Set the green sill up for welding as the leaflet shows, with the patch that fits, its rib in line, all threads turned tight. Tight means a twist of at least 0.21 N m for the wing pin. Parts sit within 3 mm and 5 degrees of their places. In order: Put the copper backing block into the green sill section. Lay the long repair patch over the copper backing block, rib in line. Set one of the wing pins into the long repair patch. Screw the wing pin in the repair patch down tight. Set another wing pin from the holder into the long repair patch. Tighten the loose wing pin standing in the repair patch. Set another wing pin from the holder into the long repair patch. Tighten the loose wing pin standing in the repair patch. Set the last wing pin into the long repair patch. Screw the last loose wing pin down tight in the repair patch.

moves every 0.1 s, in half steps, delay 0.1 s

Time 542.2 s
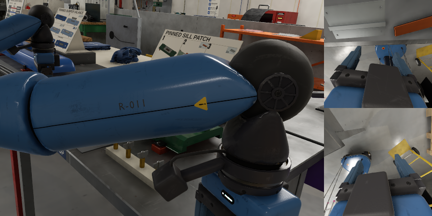C519 R525573315500600500548500412094e446526323 L409573481500600500548500412094e353539430

hold
B501501501
B505505503
B511509506
L501502504 B516514508
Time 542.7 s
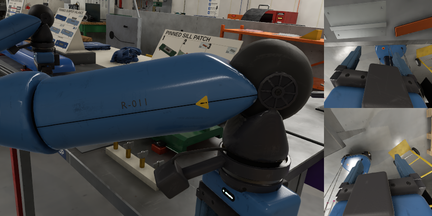C519 R526573317500600500549500413094e447525325 L409572482500600500549500413094e353539431

B521518511
B525522514
B528525516
B530528517
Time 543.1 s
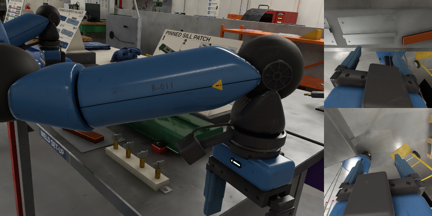C519 R533573340500600500552500415094e454525344 L409573499500600500552500415094e355539446

B533529519
B534530520
B535532520
B535532519
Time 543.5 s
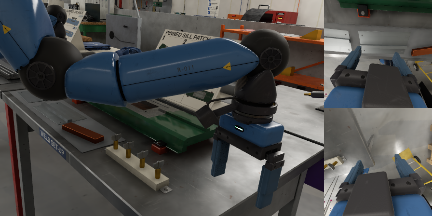C519 R540573369500600500557500418094e461525369 L407573521500600500557500418094e357539465

B535531519
R498498500 B533529519
B530527517
B526524515
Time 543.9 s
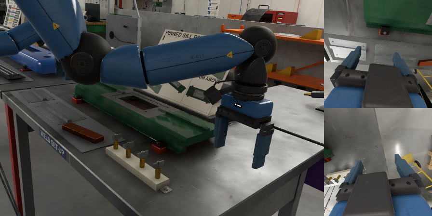C519 R546573399500600500562500421094e467525394 L405573543500600500562500421094e358539483

B523520513
B519516511
B514512508
B509508505
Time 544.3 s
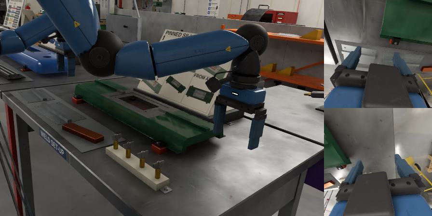C519 R549573416500600500565500424094e470526408 L403573555500600500564500424094e357539494

hold
hold
hold
hold
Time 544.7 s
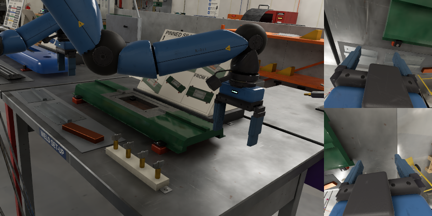C519 R549573417500600500565500424094e470526410 L403573556500600500565500424094e357539495

hold
hold
hold
R500492500e500492500 L500492500e500492500
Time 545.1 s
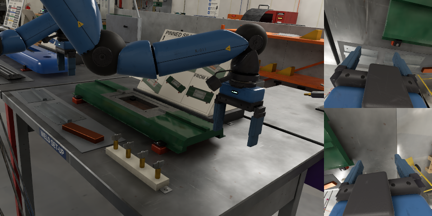C519 R549573417500600500565500424094e470526409 L403573556500600500565500424094e357539495

R499478498e500480500 L499478498e500480500
R499470498e500472500 L499470498e500472500
R499478498e500476500 L498478500e500476500
R500492500 L500492500
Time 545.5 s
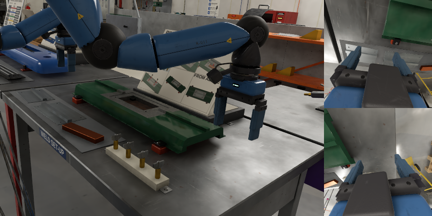C519 R549568417500600500565500424094e470522410 L403568556500600500565500424094e357536495

hold
hold
hold
hold
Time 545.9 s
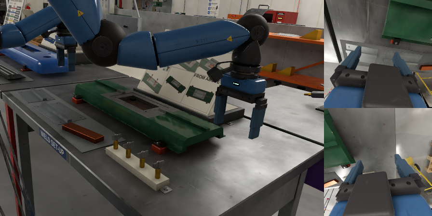C519 R549568417500600500565500424094e470521409 L403568556500600500565500424094e357535495

R480500508500490500500 L499504485500510500500
R457502519500478500500 L501512471500522500500
R427506532500466500500 L500518455500536500500
R406508542500456500468 L499516444500550500460
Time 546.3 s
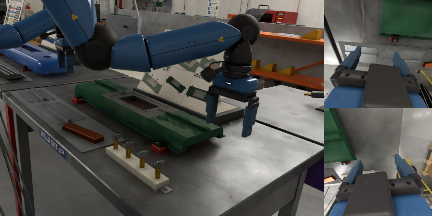C519 R543568420500600500573500432094e466523410 L403570552500600500555500417094e356535493

R395510545500448500500 L499514432500564500460
R391510546500444500500 L501514424500572500460
R388512548500444502500 L502514420498576500500
R390512550500446502500 L502514420498578500460
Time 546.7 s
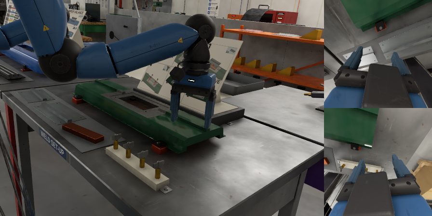C519 R517571431501600499595499470066e442532411 L403574534499600500501500400071e346535482

R390512550501446502500 L504514421500578500473
R390510548501446502500 L502516420498576500500
R390510548500444500500 L503522427499572498500
R388512550500444500500 L502534437499562498500
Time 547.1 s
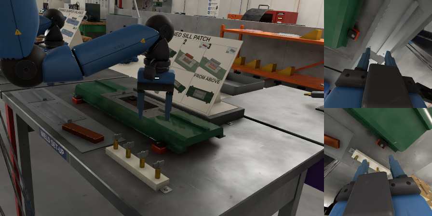C519 R496573441501600500600500506062e428535408 L404577519499600500452500412044e338534479

R388512550501446502500 L500550455498544500500
R390512548501446502500 L500562473498526500500
R392512551501444502500 L501556488500512500500
R392512551501444502500 L501540496
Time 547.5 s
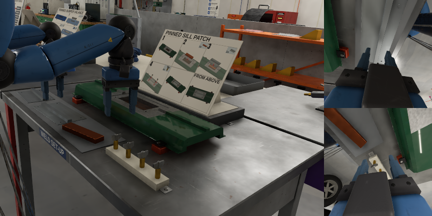C519 R471575451501600500589500546062e415535399 L404588510500600500428500431044e331532478

R392514549500446502500 L500520500
R399522546502450500500 L500506500
R420542537501462502500
R445558524501474502500
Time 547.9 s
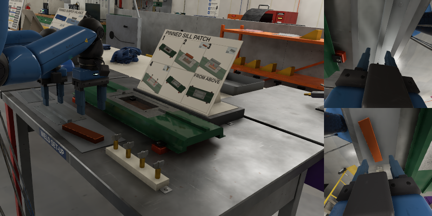C519 R447581462501600500563500578062e415534390 L404592510500600500428500431044e331532478

R472558514501486502500
R490546506
R498526501
R500508500500500500500
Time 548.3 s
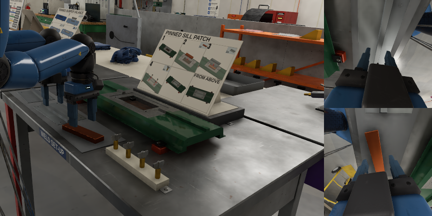C519 R443590464500600500558500582062e415534389 L404592510500600500428500431044e331532478

hold
hold
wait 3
R499516498 L500512498
R497532493 L499526496
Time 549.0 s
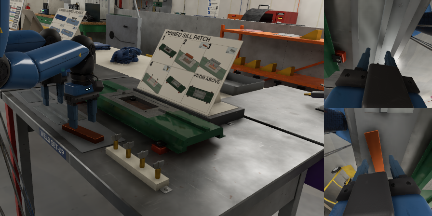C519 R443591464500600500558500582062e415534389 L404592510500600500428500431044e331532478

R497536493 L499530496
R499528498500500500460 L499526496500500500460
R500516500500500500460 L499514498500500500460
R500504500502500500460 L500504500500500500460
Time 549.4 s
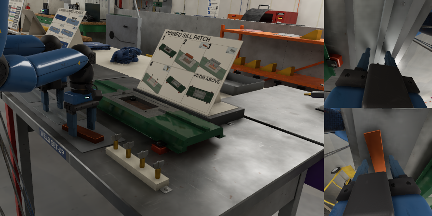C519 R443598463500600500558500582062e415533388 L404598509500600500428500431044e331532478

R500500500
R500500500500500500460 L500498500500500500471
R500500500500500500461
hold
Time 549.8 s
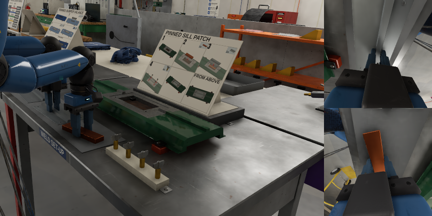C519 R443598463500600500558500582036e415533388 L404599509500600500428500431017e331532478

hold
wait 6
R500480500 L500476498
R500458500 L500454500500498500500
R503430505 L501438502500486498500
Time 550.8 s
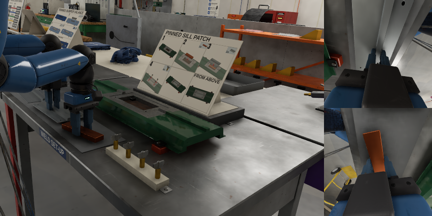C519 R443596463500600500558500582036e415533388 L404595509500600500428500431017e331532478

R510412511 L505430505500470500500
R530420532500504498500 L508434508498450500500
R553442555500508500500 L512448511498434500500
R571468574500510500500 L510470511500426500500
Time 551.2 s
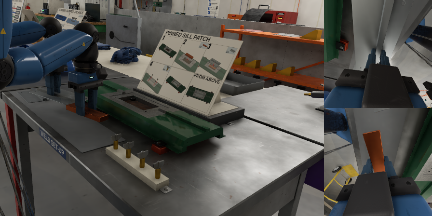C519 R447581467500600500559500581036e416534392 L405581510500600500451500413017e332533479

R579488582500512500500 L506488508500424500500
R580496580500512500500 L503498503500424500500
R580494580500512498500 L502498500500422500500
R580492580500512498500 L500498500500422500500
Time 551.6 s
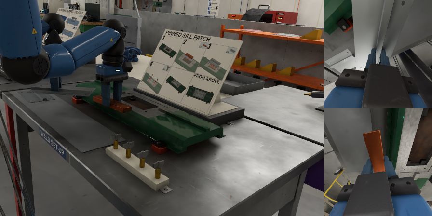C519 R465579485499600500566501575036e426535413 L407579512500600500507500400016e335533479

R578492580500512498500 L500498500500422498500
R574494577502512499500 L502498500500422498500
R569494572502510499500 L501498502500422498500
R551494553500508498500 L501498502500422500500
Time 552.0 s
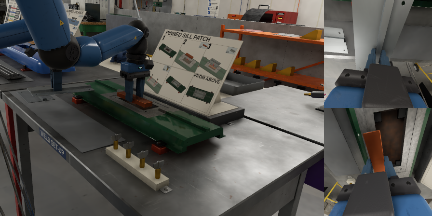C519 R482580502499600500572501569036e438529432 L407579512500600500563500422016e335533480

R532492532 L500496500500422500500
R513492513502502499500 L500496500500422500500
R501492502 L500496500500422498500
L500498500500422498500
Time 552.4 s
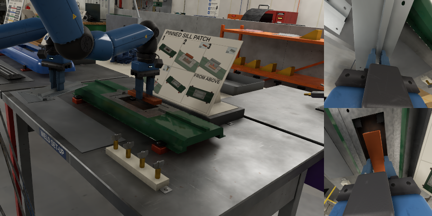C519 R488580508500600500574500567036e444524441 L408579513500600500598500478016e336533480

R498494500500500500500 L500498500500422500500
L501498502500422500500
L501498502502424500500
L502498500502432500500
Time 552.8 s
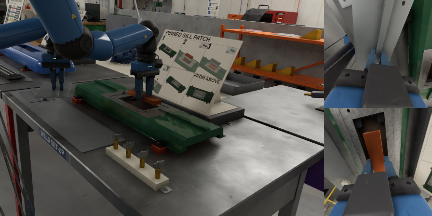C519 R488580508500600500574500567036e444524441 L408579514500600500593500536016e337534480

L500498500500442500500
L498498500500458500500
L498496500500474500500
L498496500500488500500
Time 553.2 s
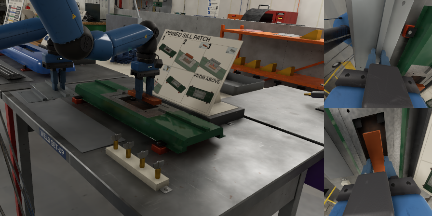C519 R488580508500600500574500567036e444524441 L408579514500600500577500564016e337534480

hold
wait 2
L499498498
hold
hold
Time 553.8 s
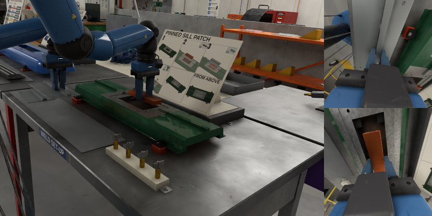C519 R488580508500600500574500567036e444524441 L408579514500600500575500566016e337534480

hold
L498498500500498500500
hold
R499492498
hold
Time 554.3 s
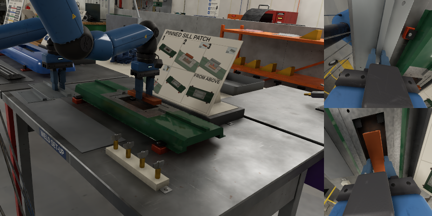C519 R488580508500600500574500567036e444524441 L408579514500600499574500567016e337534480

hold
hold
R486500509
R473506520
R472512522
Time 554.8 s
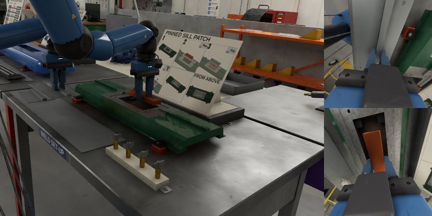C519 R486580509500600500575500567036e443524441 L408579514500600500574500567016e337534480

R478516515
R488518507
R496518501
R500516498
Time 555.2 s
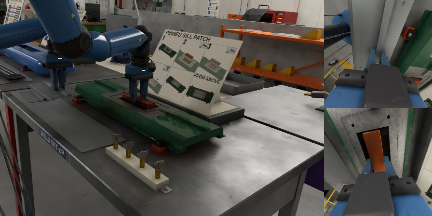C519 R482585512500600500574500567036e443524443 L408579514500600499574500567016e337534480

R499518498500500500510
hold
R498498500
hold
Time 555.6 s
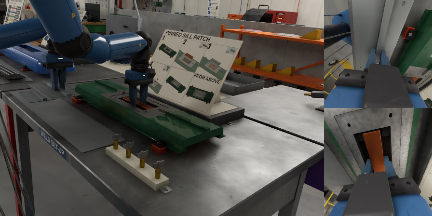C519 R482589512500600500574500567044e443524443 L408579514500600500574500567016e337534480

hold
hold
hold
hold
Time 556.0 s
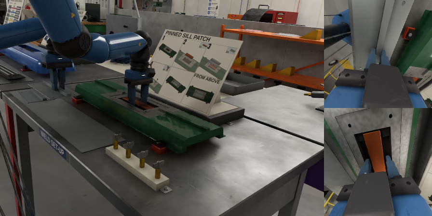C519 R482589512500600500574500567046e443524443 L408579514500600500574500567016e337534480

R500480500
R499458498500502500500
R497440485500508500500
R496436466500518500500
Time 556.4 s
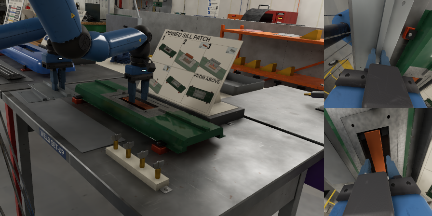C519 R482581511500600500576500565046e442525441 L408579514500600499574500567016e337534480

R493458435500538500500
R490486403500558500500 L505496497
R488500386500566502500 L521496490
R486502384500568502478 L541498483
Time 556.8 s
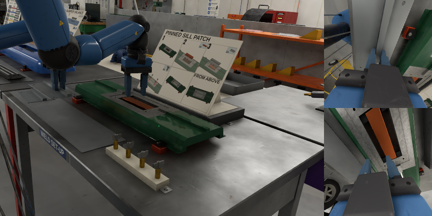C519 R480575496501600501593499538046e438529432 L409579514500600499574500567016e337534480

R486504384498568501500 L564498474
R486506384498568501500 L582498468
R488506384498568500500 L590496468
R488504384498568500500 L590496466
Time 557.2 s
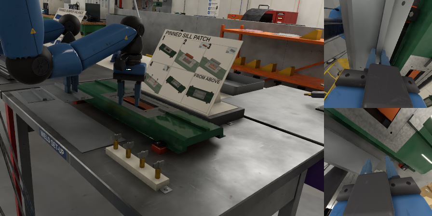C519 R477576471500600501599500488033e428534413 L424579508500600500574500567016e347535485

R486504384498568500500 L588496465
R486504386498568500500 L588496465
R486508394500562500500 L588496465
R488516411500552500500 L588496465
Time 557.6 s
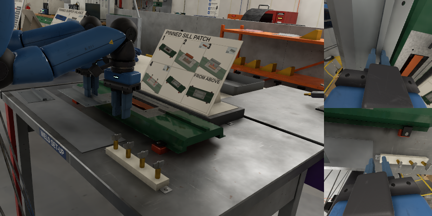C519 R475576446500600500581500441024e414535399 L444579500500600500574500567016e364534489

R494526445498532500500 L588498467
R498530475498514500500 L585498469
R500520492 L568496475
R500506498498502500500 L545496484
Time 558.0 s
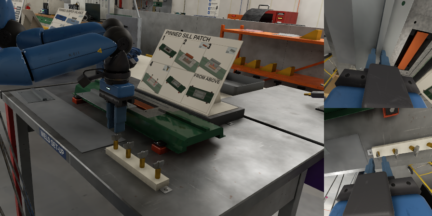C519 R474582436500600500567500426024e405533395 L464579492500600500574501567016e385529489

L521496490
R498500500500500500500
hold
R498498501 L498498501
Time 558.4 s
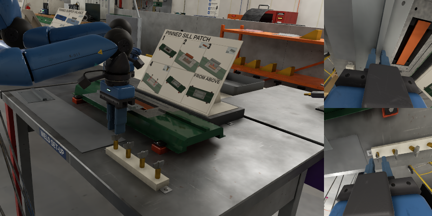C519 R474582435500600500567500425024e405533395 L466579491500600500574500567016e387528488

hold
hold
hold
hold
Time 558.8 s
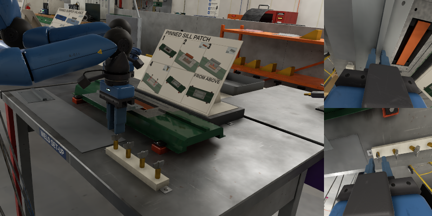C519 R474582436500600500567500425024e405533395 L467579491500600500574500567016e387528488

hold
hold
hold
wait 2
L515498514
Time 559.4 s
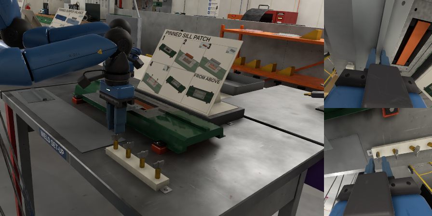C519 R473582436500600500567500425024e405533395 L466579491500600500574500567016e387528488

L530500528
L546502542
L558502553
L561502557
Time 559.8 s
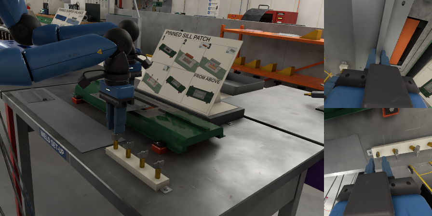C519 R473582436500600500567500425024e405533395 L476580500500600499574501567016e397523492

L559502555
L549506544
R499502498 L537508533
R498514500 L520510519502502500500
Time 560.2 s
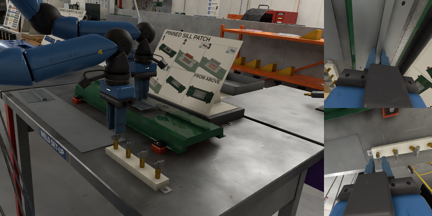C519 R474582436500600500567500425024e405533395 L486582509500600499574501567016e407516496

R498526500 L507512506
R500528500 L498512500
R500522500 L499510498
R498512500
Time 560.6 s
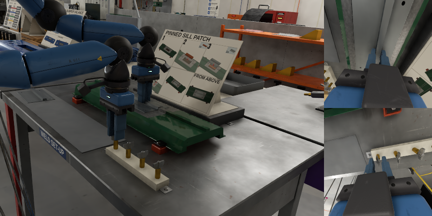C519 R474587436500600500567500425024e405533395 L488584511500600500575500566016e410513497

R498504500 L500500500
hold
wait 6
R502500500
hold
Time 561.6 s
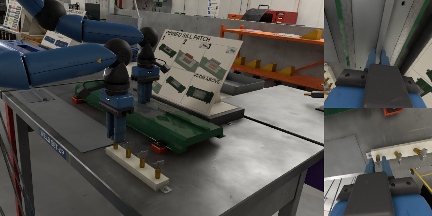C519 R473588436500600500567500425024e405533395 L488585511500600500575500566016e411512497

hold
hold
R500500502500500500476 L500502500500500500518
hold
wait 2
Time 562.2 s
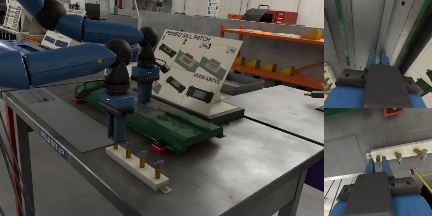C519 R474589436500600500567500425024e405533395 L488585511500600500575500566016e411512497

L500500500
hold
hold
hold
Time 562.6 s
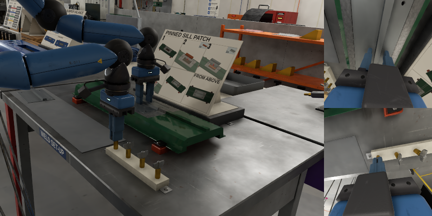C519 R474589436500600500567500425003e405533395 L488585511500600500575500566034e411512497

hold
hold
R500476500 L500478500
R500450500 L496456501
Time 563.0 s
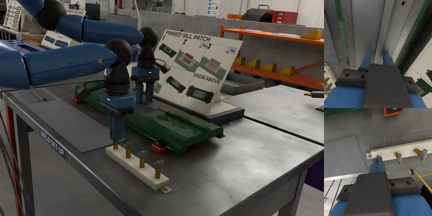C519 R474587436500600500567500425003e405533395 L488583511500600500575500566034e410513497

R501428506 L473444508
R499420522 L443444517
R498436559 L414462527
R498462596 L394486533
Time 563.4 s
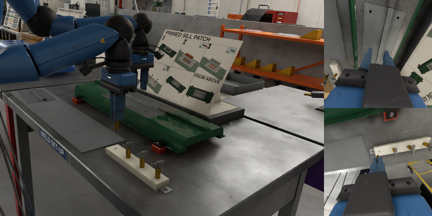C519 R474572442501600500567499425003e411534397 L477572514500600500575500566034e399521497

R501482619 L385500537
R501496628 L383502536500500502540
R500500630 L383500536500500502540
R499500627 L383498536500500502540
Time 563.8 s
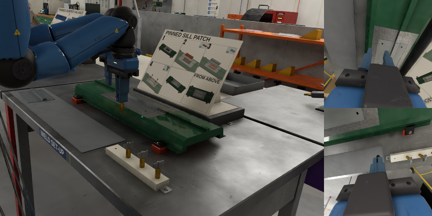C519 R474570465500600499567499425003e422535406 L455572521500600500575500566034e383529497

R499500627 L383500534500500502540
R501500628 L383500534500500500540
R501500628 L383500536502500500540
R500500630 L383500536501500502531
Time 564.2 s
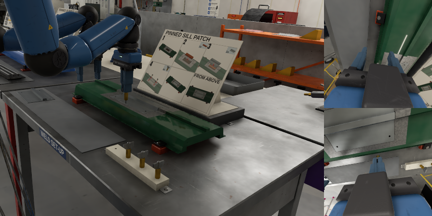C519 R474569493500600499567499425003e433532424 L430571528501600500575499566070e364534493

R500500630 L383500534
R501498628 L385500535
R500498623 L389498534
R500500613 L399498530
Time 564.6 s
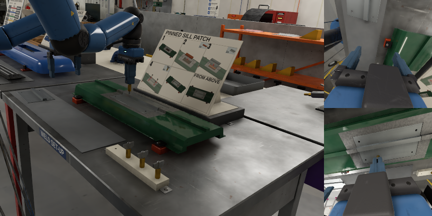C519 R473569524500600499567499425003e442519452 L402571537501600500575499566094e347535483

R502508581 L423500523
R501514548 L449502515
R502510519 L476500507
L492500500
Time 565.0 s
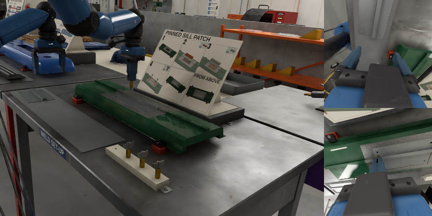C519 R473571536500600499567499425003e444511462 L390571541501600500575500566094e345534478

hold
R500500500
hold
hold
